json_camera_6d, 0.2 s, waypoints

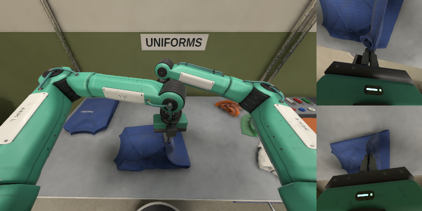R 25 7 576, -1 77 64, 100 -4 6, 5. L 39 133 428, -1 77 64, 100 -4 6, 5. Base. Head 0 40. Camera 1380, 0 -76 -65
{"right": {"position": [0.025, 0.007, 0.576], "rotation": [-0.073, -0.634, 0.770, 0.997, -0.039, 0.062], "gripper": 0.005}, "left": {"position": [0.039, 0.133, 0.428], "rotation": [-0.069, -0.642, 0.763, 0.998, -0.038, 0.058], "gripper": 0.005}, "base": [0.000, 0.000, 0.000], "head": [0.000, 0.697]}

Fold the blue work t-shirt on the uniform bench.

{"right": {"position": [0.023, 0.006, 0.576], "rotation": [-0.073, -0.635, 0.769, 0.997, -0.041, 0.061], "gripper": 0.000}, "left": {"position": [0.037, 0.133, 0.427], "rotation": [-0.069, -0.642, 0.763, 0.998, -0.040, 0.056], "gripper": 0.004}, "base": [0.000, 0.000, 0.001], "head": [0.000, 0.697]}
